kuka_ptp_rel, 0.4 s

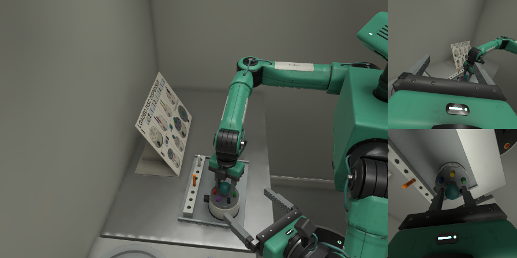R joints 90 -1 -97 92 -91 83 -165, 469 149 932, 0 -1 -100, -98 20 0, 46. L joints 0 36 66 137 -72 83 -15, 357 428 1217, 80 -59 -7, -60 -80 -3, 110. Torso joints 634. Base. Camera 330 859 1777, 26 -73 -63, -95 -31 -2

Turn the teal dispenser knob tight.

R: PTP_REL {A1 -0.02, A2 -0.10, A3 0.02, A4 -0.16, A5 0.08, A6 0.06, A7 -0.34}
R: GRIP(34.9)
